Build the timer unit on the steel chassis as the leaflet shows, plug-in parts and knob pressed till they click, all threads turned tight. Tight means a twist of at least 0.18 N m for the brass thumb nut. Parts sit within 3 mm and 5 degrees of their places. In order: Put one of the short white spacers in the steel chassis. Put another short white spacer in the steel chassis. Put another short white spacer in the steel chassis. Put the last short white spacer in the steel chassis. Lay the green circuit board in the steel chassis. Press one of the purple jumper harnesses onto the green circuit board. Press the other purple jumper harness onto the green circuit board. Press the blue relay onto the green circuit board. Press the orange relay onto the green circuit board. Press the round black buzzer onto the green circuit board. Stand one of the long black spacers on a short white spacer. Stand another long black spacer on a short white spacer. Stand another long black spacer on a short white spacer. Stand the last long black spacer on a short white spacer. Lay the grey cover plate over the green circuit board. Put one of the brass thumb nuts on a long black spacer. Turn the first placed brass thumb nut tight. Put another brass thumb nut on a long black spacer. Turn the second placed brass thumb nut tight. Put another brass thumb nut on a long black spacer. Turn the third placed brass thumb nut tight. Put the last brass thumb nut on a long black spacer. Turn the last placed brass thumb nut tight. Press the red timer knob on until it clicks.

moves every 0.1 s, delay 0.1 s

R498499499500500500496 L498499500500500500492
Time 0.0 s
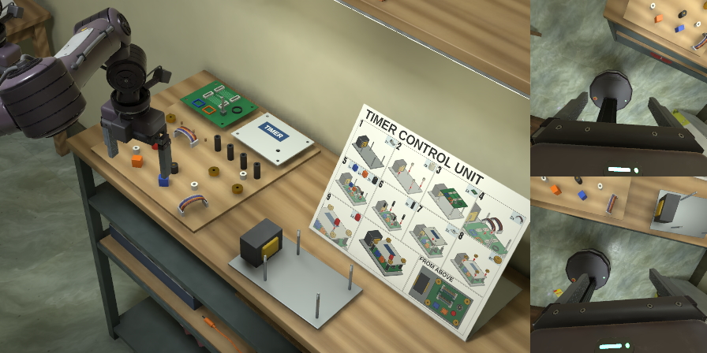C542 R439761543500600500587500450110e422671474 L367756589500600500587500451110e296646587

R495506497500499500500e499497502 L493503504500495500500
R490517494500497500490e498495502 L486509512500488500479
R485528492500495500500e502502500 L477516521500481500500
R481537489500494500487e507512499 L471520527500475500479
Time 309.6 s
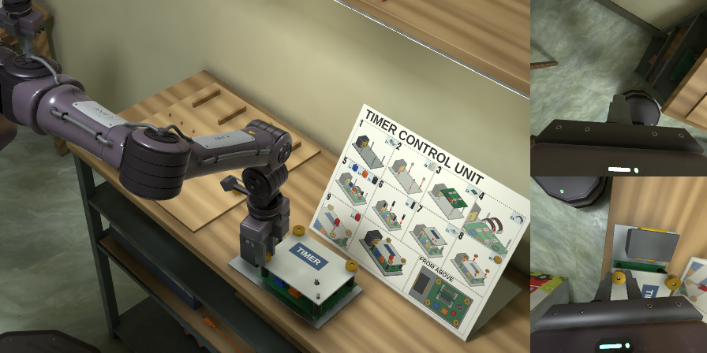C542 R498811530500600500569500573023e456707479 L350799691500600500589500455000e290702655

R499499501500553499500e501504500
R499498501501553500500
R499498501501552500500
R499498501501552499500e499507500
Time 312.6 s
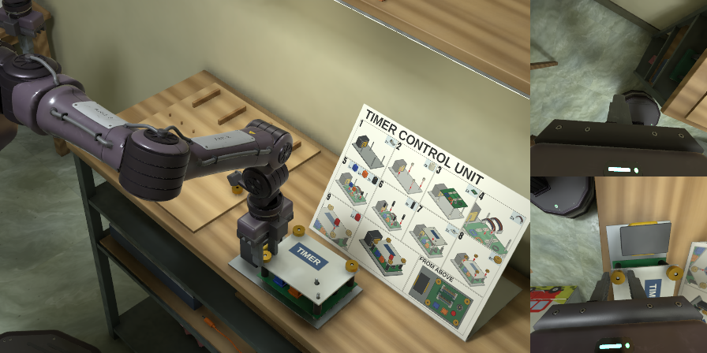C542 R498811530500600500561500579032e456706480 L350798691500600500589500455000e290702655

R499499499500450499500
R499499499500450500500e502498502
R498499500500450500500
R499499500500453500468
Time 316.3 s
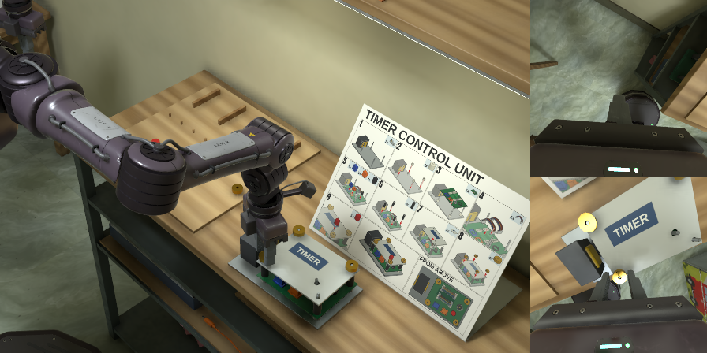C542 R498808530500600500541499409032e454711478 L350798691500600500589500455000e290702655

R488490541500463500503
R487496550500458500500
R486498552500456500500
R486499551500456500500
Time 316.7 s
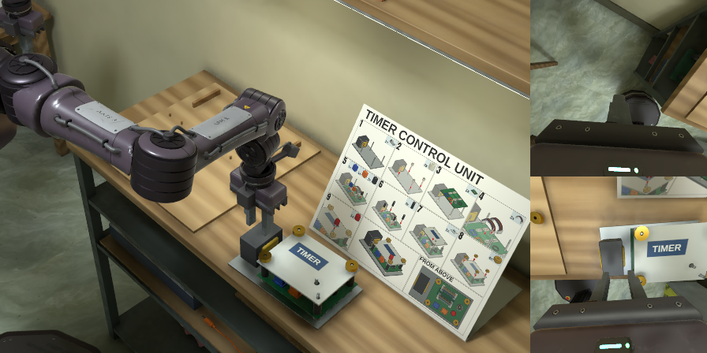C542 R494803546500600500579500438032e461710485 L350798691500600500589500455000e291702655

R486499550500456500505
R485499550500456500500
R485500551500456500500
R486504550500456500500
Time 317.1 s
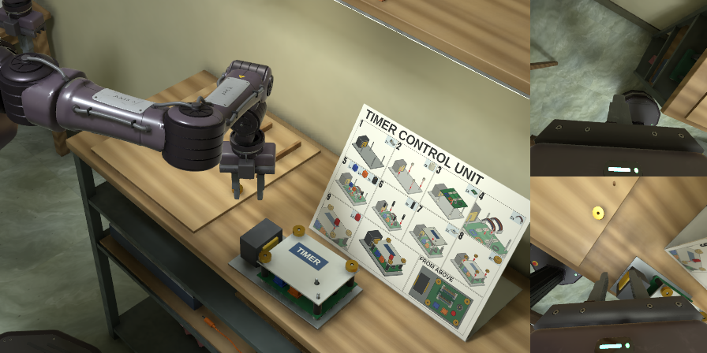C542 R488803572500600500599500511037e472710507 L350798691500600500589500455000e290702655

R487510548501457500500
R489521542501458500500e507503547
R491530533500459500503
R494530520500465499500
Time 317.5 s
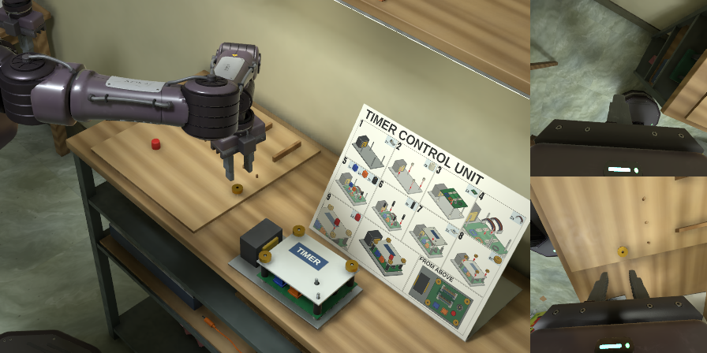C542 R483811592500600500571500570037e475711528 L350799691500600500589500455000e290702655

R496527508501474499500
R499515501501487500500
R499503499501496500500
R499499499
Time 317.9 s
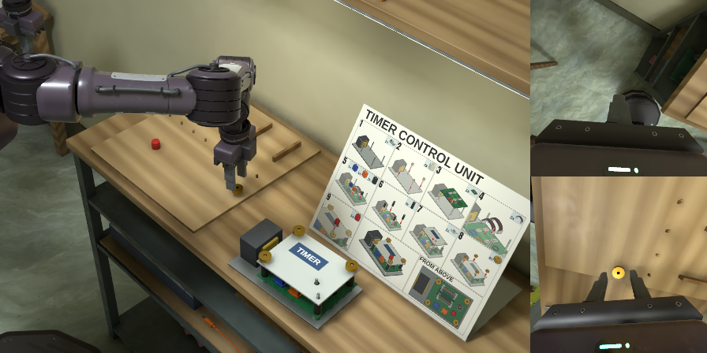C542 R482820597500600500546500589040e475714532 L350799691500600500589500455000e290702655

hold
hold
hold
R500505498499501500500
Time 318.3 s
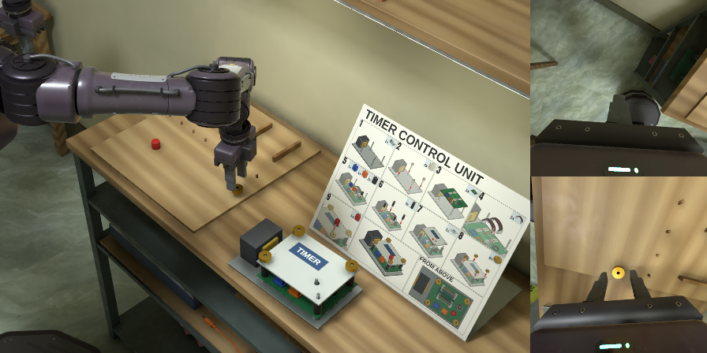C542 R482820597500600500545500589040e475714532 L350798691500600500589500455000e290702655

R500511498
R499512499
R499510499500500500460
R499506499
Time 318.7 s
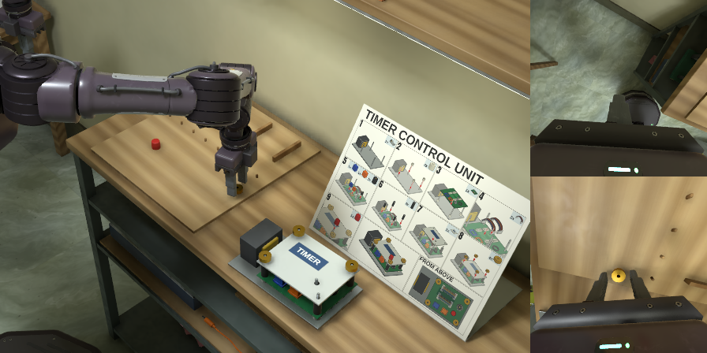C542 R482825596500600499546501589040e475715534 L350799691500600500589500455000e290702655

hold
hold
hold
hold
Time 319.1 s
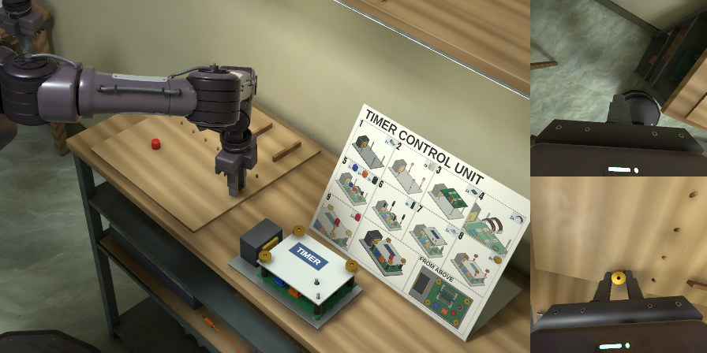C542 R482826596500600500546501589024e475716534 L350798691500600500589500455000e290702655

R499499500
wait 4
R499499499
hold
R499499498
hold
hold
hold
R499486499
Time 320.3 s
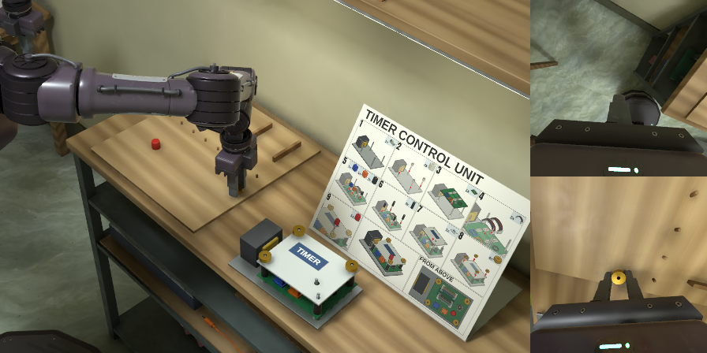C542 R482826596500600500546500589024e475716534 L350798691500600500589500455000e290702655

R500472498500499500500
R503461492500493500500
R505456485500485500500
R510459475500477500500
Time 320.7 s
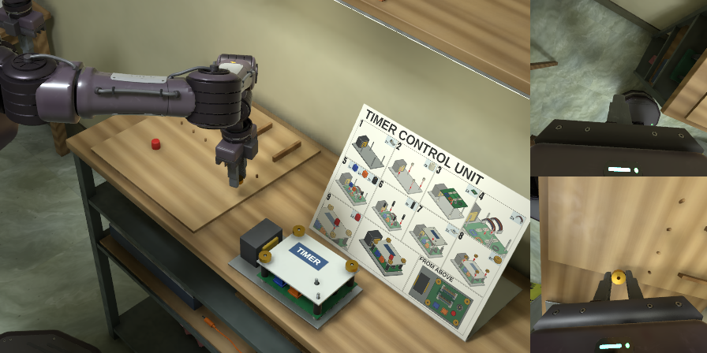C542 R483816595500600500542500591024e475712529 L350799692500600500589500455000e290702655

R514467466500472500500
R518479459500470500500
R520489455500470500500
R521495453500470500500
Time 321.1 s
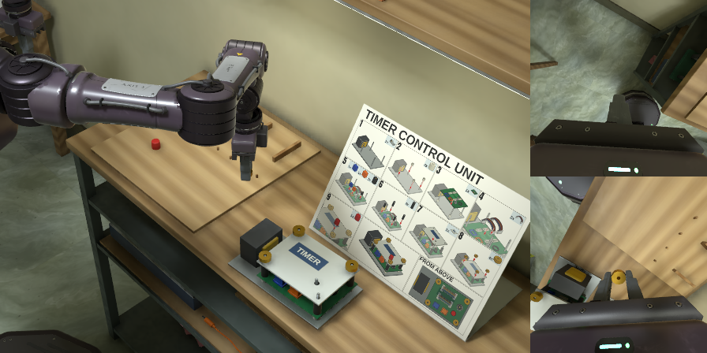C542 R491801578500600500497500600024e472709508 L350798691500600500589500455000e290702655

R521498453500469499500
R520499453500469499500
R520499453499470500500
R520499453499470500500e487506477 Le503501501
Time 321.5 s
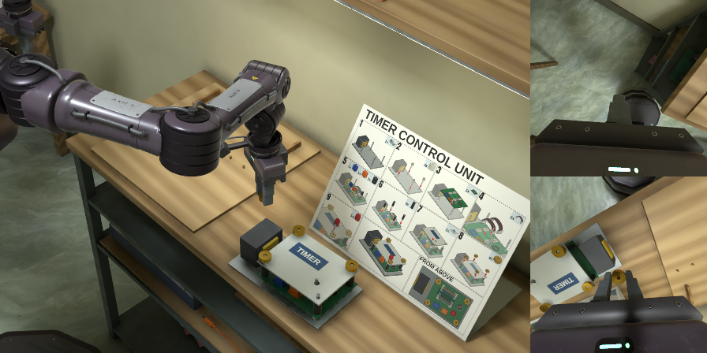C542 R499800559500600501457500590024e467710496 L350798691500600500589500455000e290702655

R520499453500469499500
R520499454500469500500
R520500452500469500500e492492487
R520499453500469500500e494486492 Le501504500
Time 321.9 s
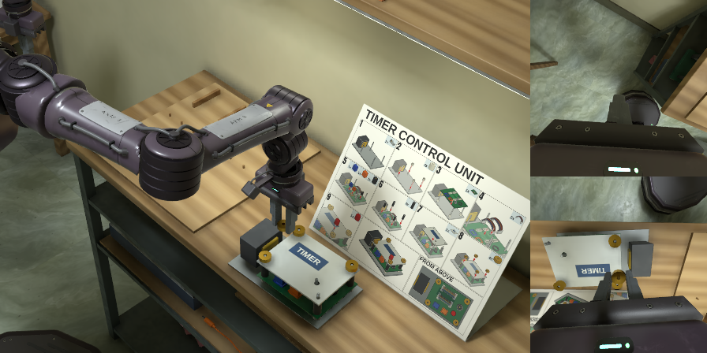C542 R508800538500600500421500562024e461712486 L350798691500600500589500455000e290702655

R521499453500470499500e495486493
R520499455500470499500
R519498458500471499500
R515500464499477500500e502492503
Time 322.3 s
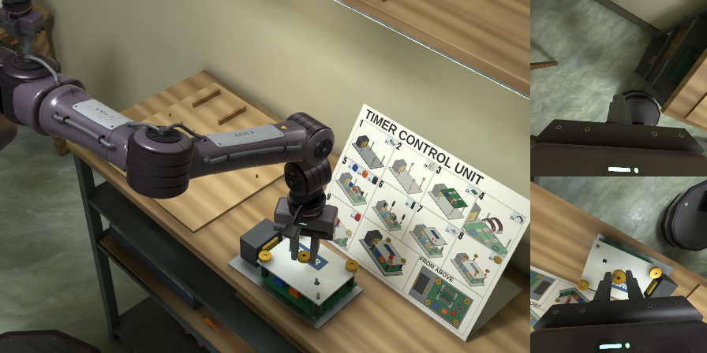C542 R519800515500600501401500514024e458706481 L350798691500600500589500455000e290702655

R511500473500483500500
R505500486500490500500
hold
hold
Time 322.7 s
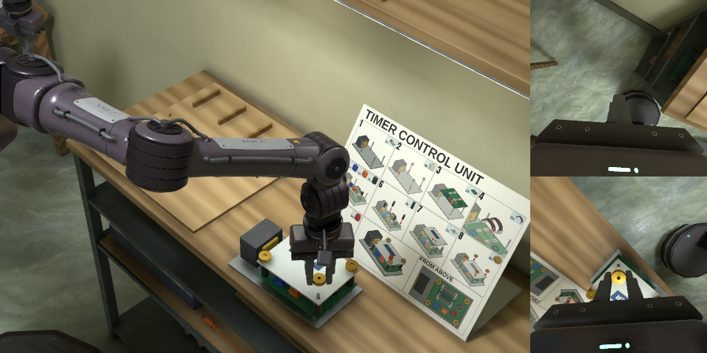C542 R523801506500600501400500493024e458704482 L350798691500600500589500455000e290703655

hold
hold
hold
R499502499500494499500
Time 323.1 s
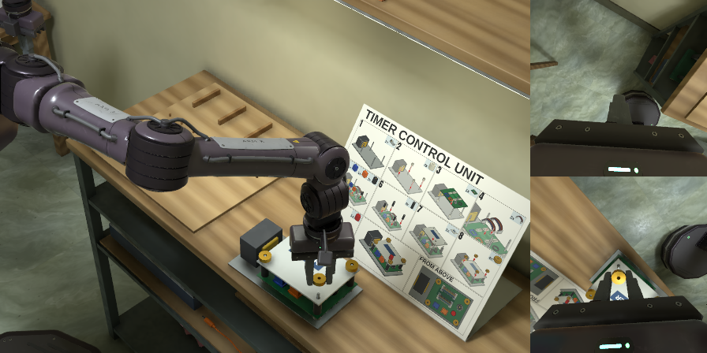C542 R523801506500600500400500493024e458704482 L350798691500600500589500455000e290703655

R498505499500488499500
R498506499500486499500
R498506500500487499500
R498510500500492500500
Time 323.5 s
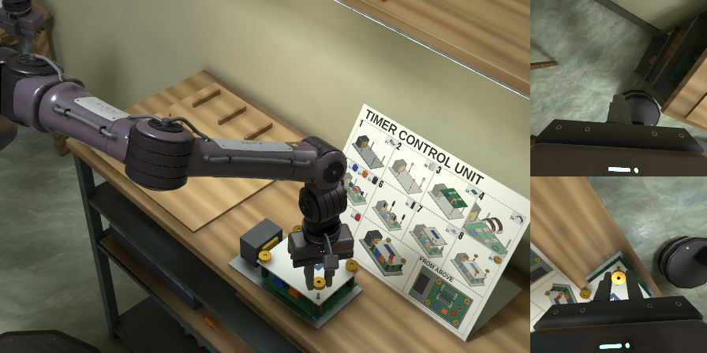C542 R523803505501600500403501476024e458703482 L350798691500600500589500455000e290703655

R498513500
R499513500
R499510499500500499500
R499508499
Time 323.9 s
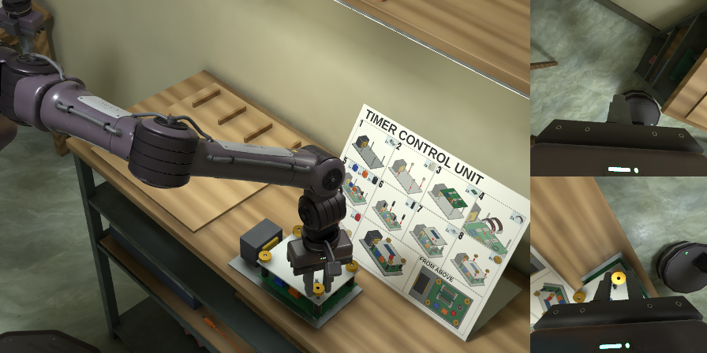C542 R523808506501600500404501471024e460704484 L349798691500600500589500455000e290703655

hold
hold
R499500499
R499492499
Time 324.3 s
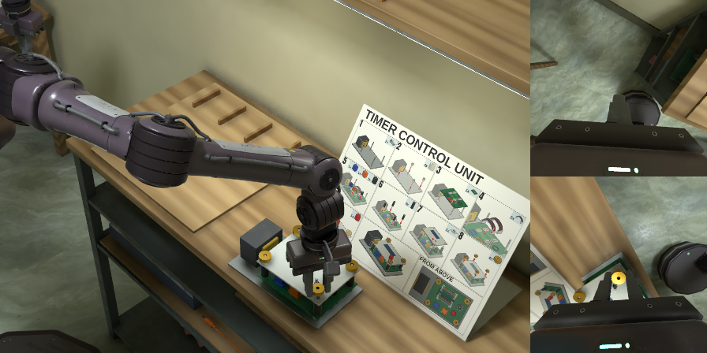C542 R523808506501600500404501471024e459704484 L349799691500600500589500455000e290703655

R499482499
R497476499
R496483499
hold
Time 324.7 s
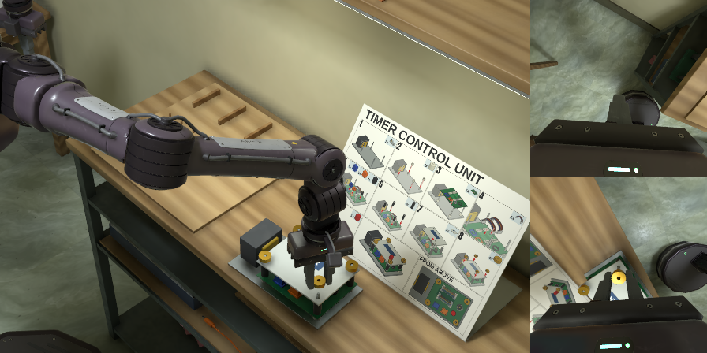C542 R523801505501600500404501471024e458702482 L350798691500600500589500455000e290703655

hold
R500500500
hold
hold
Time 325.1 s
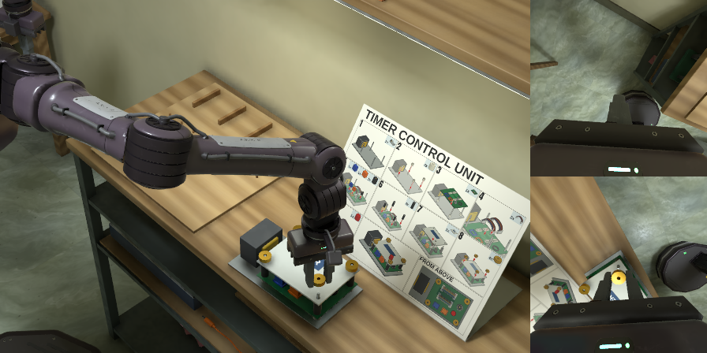C542 R523801505501600500404501471024e458702482 L350798691500600500589500455000e290703655

hold
hold
R499506500500498500500
R499514500500497501500
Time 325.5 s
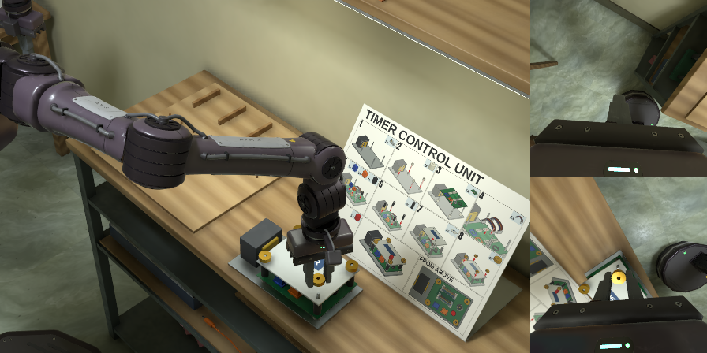C542 R523802505501600500405501470024e458702482 L349798691500600500589500455000e290703655

R499516500500498500500
R499514500e504507504
R499511499
R499508499
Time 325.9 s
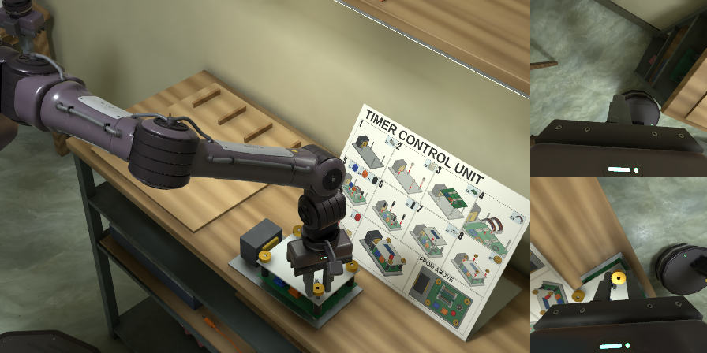C542 R523808506501600500405501468024e459704484 L350798691500600500589500455000e290702655

R499508499
hold
hold
hold
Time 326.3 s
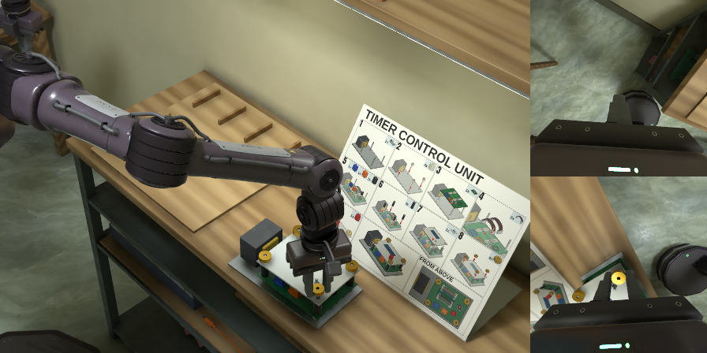C542 R523808506502600500405502469024e460704484 L349799691500600500589500455000e291702655

R499500499
R499492499
R499482499
R498476499
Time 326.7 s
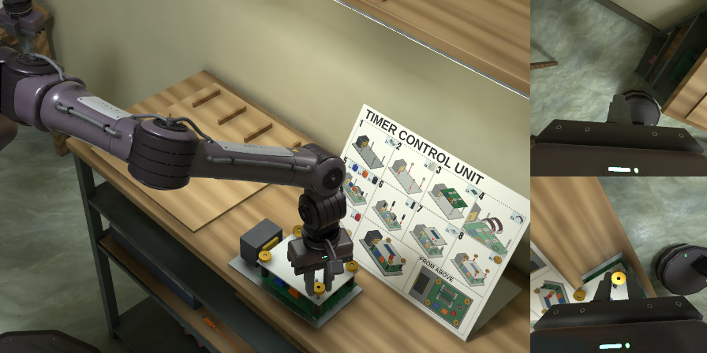C542 R523805505501600500405501468024e459703483 L350798691500600500589500455000e290702655

R497483500
hold
hold
hold
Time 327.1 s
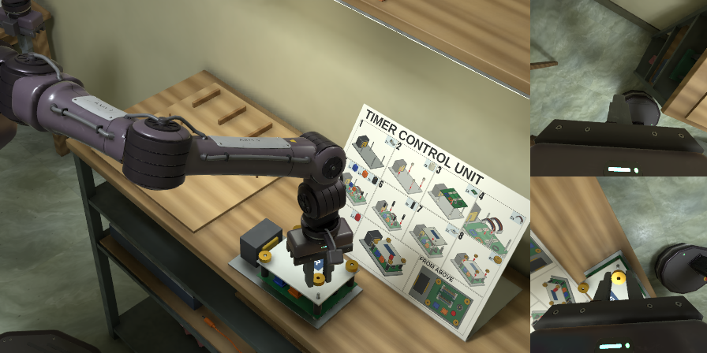C542 R523801506501600500405501468024e458703482 L349798691500600500589500455000e290702655

R499499499
hold
hold
hold
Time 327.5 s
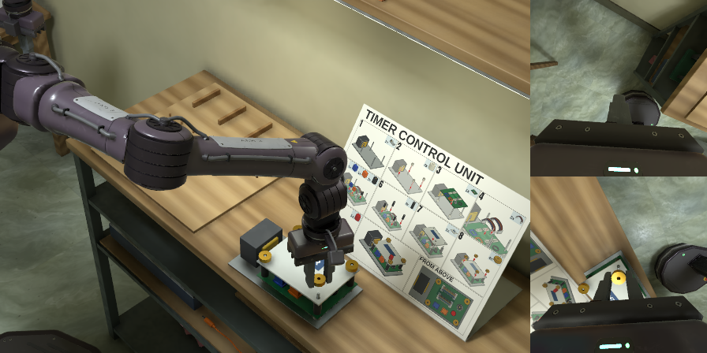C542 R523801505501600500405501468024e458703482 L350798691500600500589500455000e290702655

R499506500
R499514500500501500500
R499516500
R499514500
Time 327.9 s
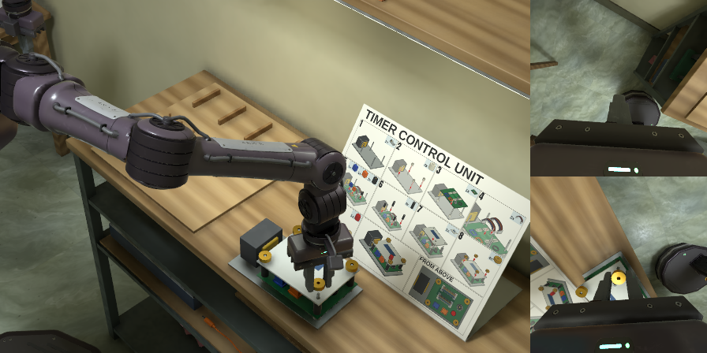C542 R523806506501600500405500469024e459703483 L350798691500600500589500455000e290702655

R499512499
R499509499
R498504500
hold
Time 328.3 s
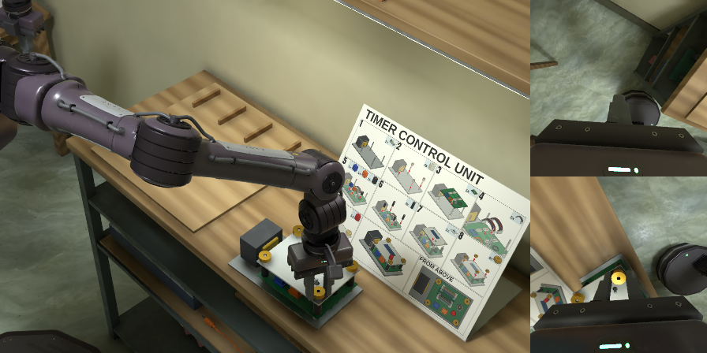C542 R523810505501600500405501469024e460704485 L350798691500600500589500455000e290702655

hold
R498500500501523500500
R498500500501546500500e500507500
R498500500500554500500
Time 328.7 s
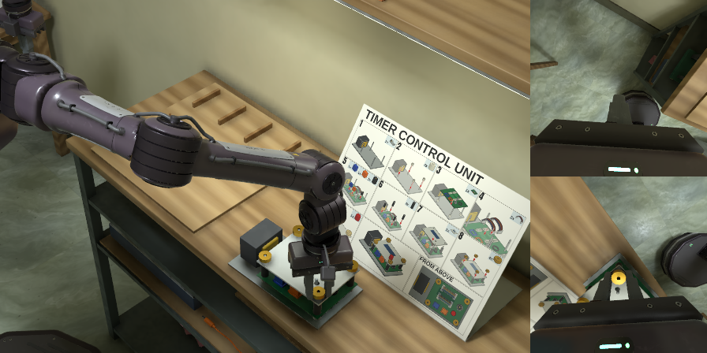C542 R523810505501600500400501493024e460704485 L350798691500600500589500455000e290702655

R498500500501555500500
R498500500501555500500
R498500500501555500500e500507500
R498500499501555500500
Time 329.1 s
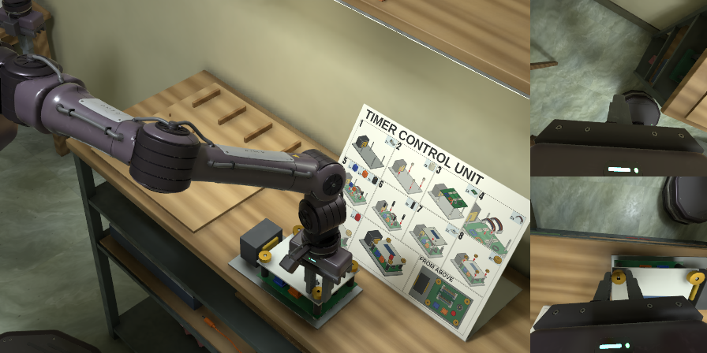C542 R523810505501600500428501569024e460706484 L350798691500600500589500455000e290703655

R498500500501555500500
R498500499501555501500
R498500500501555501500e501507502
R498500500501554500500
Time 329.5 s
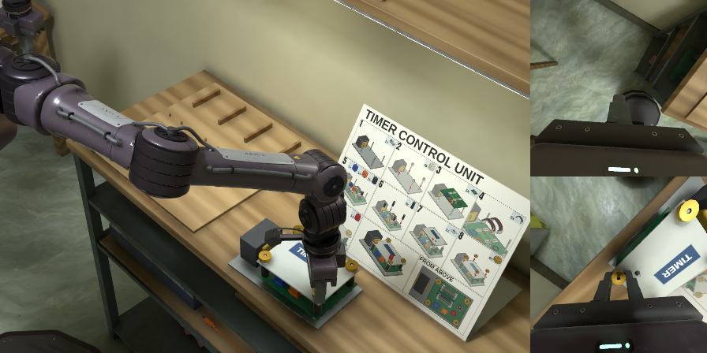C542 R523810505500600500514500599024e459709483 L350799691500600500589500455000e290702655

R498500500501554500500
R498500499501555500500e501506500
R498500499501555500500
R498500499501555500500e500507500
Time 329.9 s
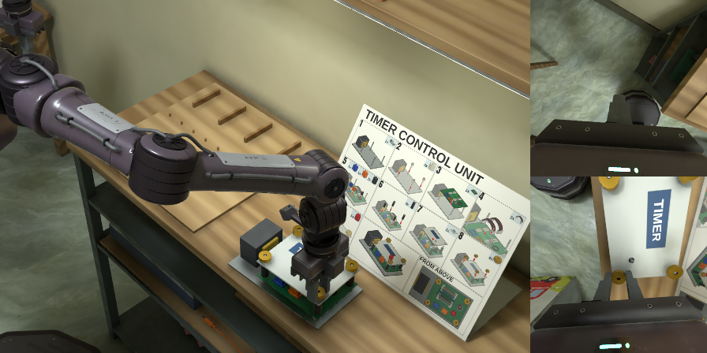C542 R523810505500600500583500556024e459711483 L350799691500600500589500455000e290703655

R498500500501555500500
R498500500501555500500
R498500500501555500500
R498500499501555499500
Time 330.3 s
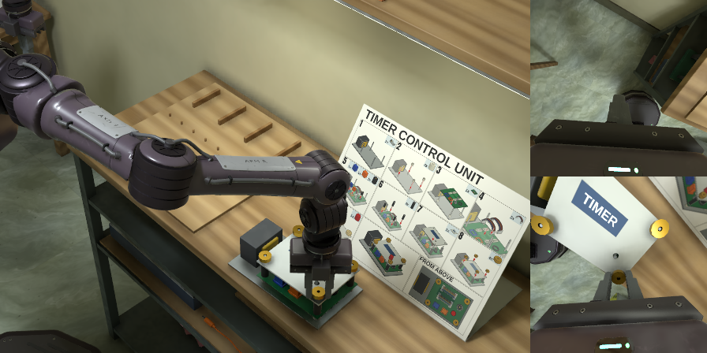C542 R523810505500600500597500476024e458713482 L350798691500600500589500455000e290703655

R498500499501554499500e502499500
R498500499501555500500
R498499499500555500500
R498499500500554500500
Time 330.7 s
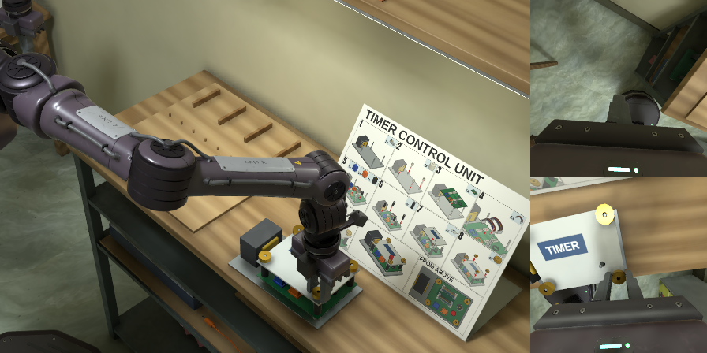C542 R523810505501600500556500417024e458713482 L350798691500600500589500455000e290702655

R498499500501554500500e503497502
R498499500501555500500
R498499499501555500500
R498499500501554500500
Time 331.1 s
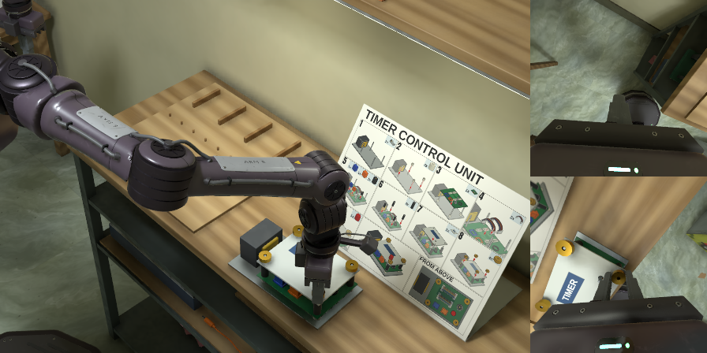C542 R523810505500600500476500403024e458713482 L350798691500600500589500455000e290703655

R498499500501550500510
R498499500501532500507
hold
hold
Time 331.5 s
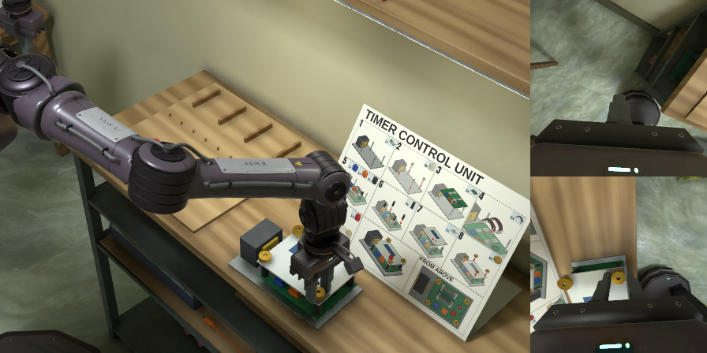C542 R523810505500600500426500433034e458715482 L350798691500600500589500455000e290703655

R499499500501496500500
R499499500500477500500
R499499499500457499500e501498501
R499499499500448499500
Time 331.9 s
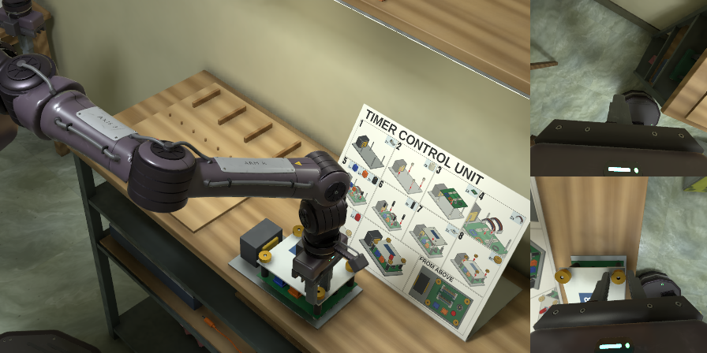C542 R523810505500600500453500412031e458714482 L350798691500600500589500455000e290703655

R499499500500446500500
R499499500499446500500
R499499500499446500500
R498499500500446500500e502497503
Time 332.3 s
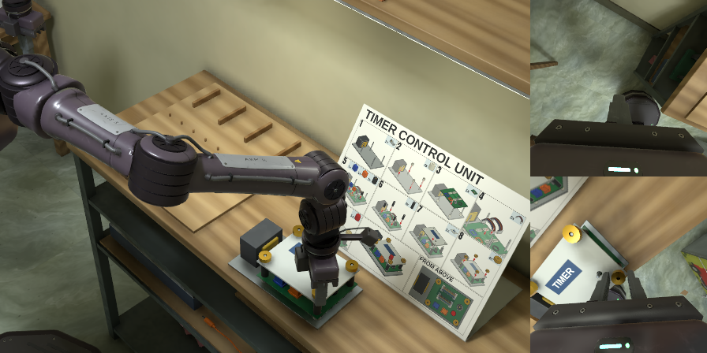C542 R523810505500600500523500403031e459711483 L350798691500600500589500455000e290703655

R498498499500446500500
R499498499500446499500
R499499500500446499500
R498499500500446500500
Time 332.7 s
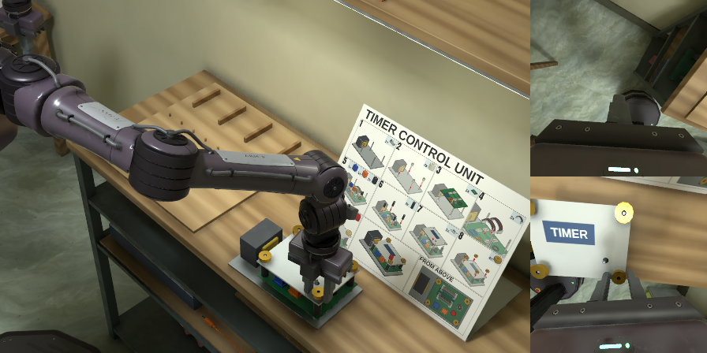C542 R523810505501600500592500461031e459709483 L350798691500600500589500455000e290703655

R498499500500446500500e503499503
R499499500500447499500
R499499499500446499500
R499499499499446500500
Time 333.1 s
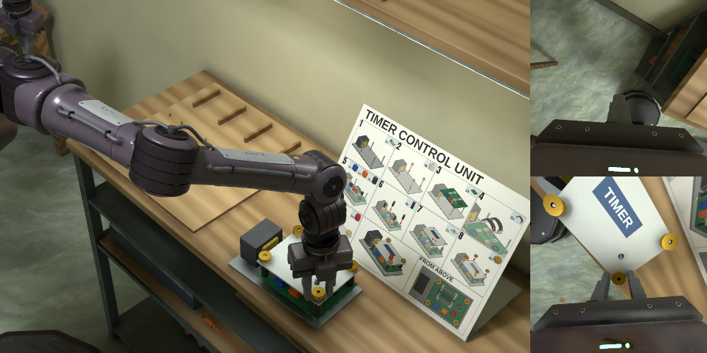C542 R523810506501600501595499532031e459708483 L350798691500600500589500455000e290702655

R499499500499446500500
R499499500500446500500e503499502
R499499499500446499500
R499498499500447499500
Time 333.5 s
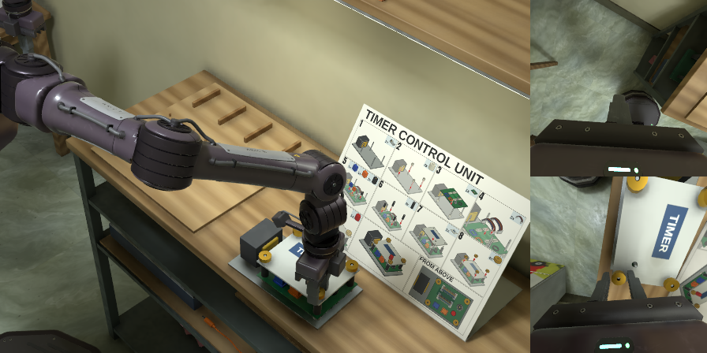C542 R523810506500600500530500595031e460705484 L350798691500600500589500455000e290702655

R498499499500447500500
R498499500500446500500
R499499500500446500500
R499499500500446499500e502500503
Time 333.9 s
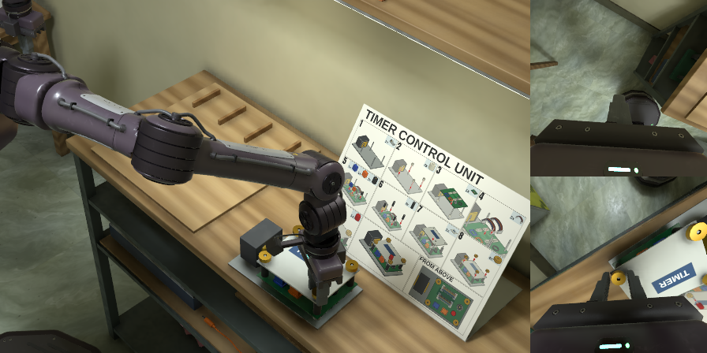C542 R523810505500600500451500587031e461703486 L350798691500600500589500455000e290702655

R498499500500446499500
R498499499500446500500
R499499499500446500500
R499499500500446500500
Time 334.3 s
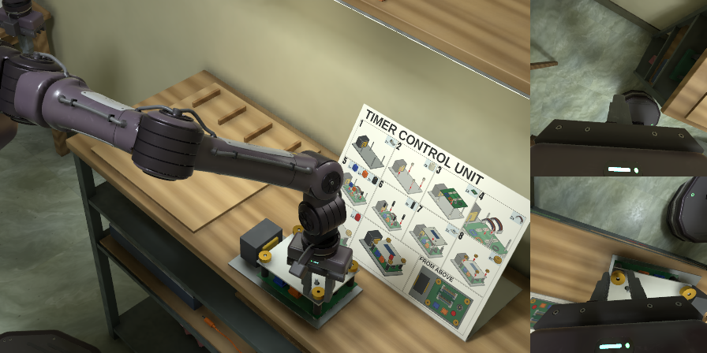C542 R523810505500600500405500532031e461702486 L350798691500600500589500455000e290702655

R499499500500450500468
R499499500500467499500e500501500
R499499499500485499500
R498498499500495500500
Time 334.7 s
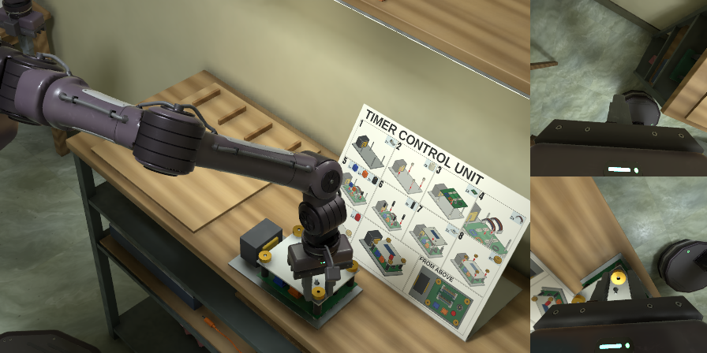C542 R523811506501600501405501470031e461701486 L350799691500600500589500455000e290703655

hold
hold
hold
hold
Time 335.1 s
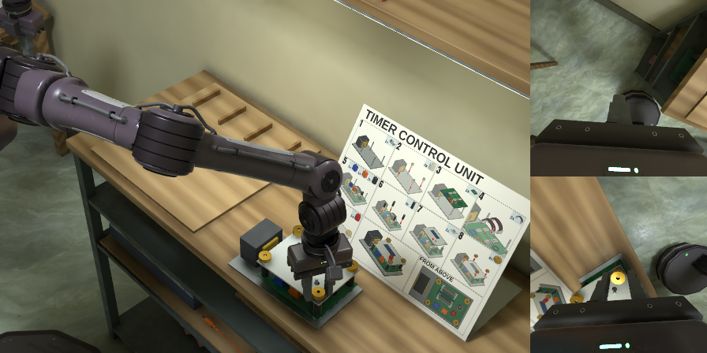C542 R523810506500600500405501469024e461701487 L350798691500600500589500455000e290703655

R498499499
hold
hold
R498499499500523500500
R498499499500546500500
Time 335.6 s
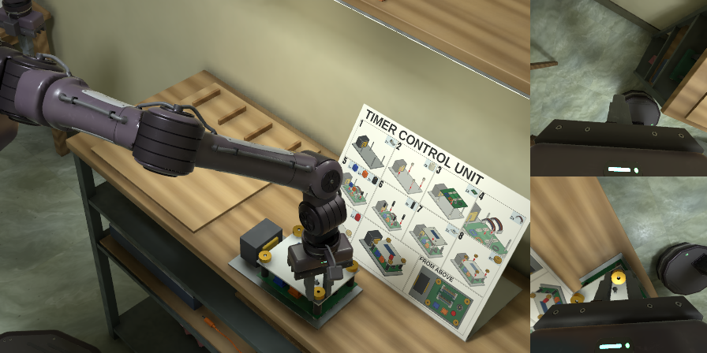C542 R523810506501600500401501483023e461701486 L350798691500600500589500455000e290703655

R498499499500554500500
R498499499500555501500
R498499499501555501500
R498499499500555500500e500506499
